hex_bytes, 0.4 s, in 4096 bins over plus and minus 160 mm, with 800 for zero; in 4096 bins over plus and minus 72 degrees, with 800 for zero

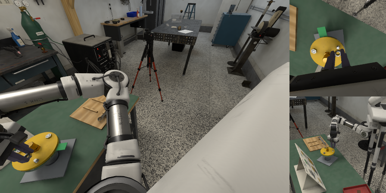R -409 403 134, 0 100 0, 21 0 -98, 18. Base. Camera 575, 0 68 73, 100 0 0

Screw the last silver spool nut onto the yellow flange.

80080290F800800800E30800800800
